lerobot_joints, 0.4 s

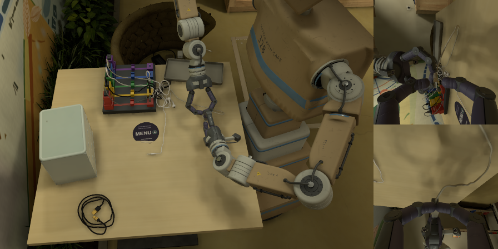R joints 106 16 -116 111 -26 -2 8, 360 38 95, 6 63 -77, -100 9 -1, 0, tips 0 -8 131, 0 7 131. L joints 68 48 -92 101 -17 34 52, 363 61 104, -9 -96 -26, 4 25 -97, 19, tips 0 18 130, 0 -18 131. Torso joints 399. Base. Camera 685 729 1124, -20 -53 -82, -94 34 1
{"right_j1.pos": 106.1, "right_j2.pos": 16.3, "right_j3.pos": -115.7, "right_j4.pos": 111.0, "right_j5.pos": -26.2, "right_j6.pos": -2.4, "right_j7.pos": 8.4, "right_grip.pos": 0, "right_thumb_x.pos": 0.0, "right_thumb_y.pos": -7.7, "right_thumb_z.pos": 130.5, "right_index_x.pos": 0.0, "right_index_y.pos": 7.3, "right_index_z.pos": 131.3, "left_j1.pos": 68.4, "left_j2.pos": 48.4, "left_j3.pos": -92.3, "left_j4.pos": 101.0, "left_j5.pos": -17.0, "left_j6.pos": 33.9, "left_j7.pos": 51.7, "left_grip.pos": 15, "left_thumb_x.pos": 0.0, "left_thumb_y.pos": 18.1, "left_thumb_z.pos": 130.3, "left_index_x.pos": 0.0, "left_index_y.pos": -17.6, "left_index_z.pos": 130.5, "t1.pos": 399.3, "forward.pos": 0.0, "left.pos": 0.0, "turn_left.pos": 0.0}

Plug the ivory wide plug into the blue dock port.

{"right_j1.pos": 106.1, "right_j2.pos": 14.7, "right_j3.pos": -115.0, "right_j4.pos": 109.6, "right_j5.pos": -26.7, "right_j6.pos": -2.1, "right_j7.pos": 9.2, "right_grip.pos": 0, "right_thumb_x.pos": 0.0, "right_thumb_y.pos": 4.5, "right_thumb_z.pos": 121.7, "right_index_x.pos": 0.0, "right_index_y.pos": -12.7, "right_index_z.pos": 117.1, "left_j1.pos": 68.4, "left_j2.pos": 48.4, "left_j3.pos": -92.3, "left_j4.pos": 101.0, "left_j5.pos": -17.0, "left_j6.pos": 33.9, "left_j7.pos": 51.7, "left_grip.pos": 15, "left_thumb_x.pos": 0.0, "left_thumb_y.pos": 17.6, "left_thumb_z.pos": 130.3, "left_index_x.pos": 0.0, "left_index_y.pos": -17.0, "left_index_z.pos": 130.6, "t1.pos": 399.3, "forward.pos": 0.0, "left.pos": -0.1, "turn_left.pos": 0.0}
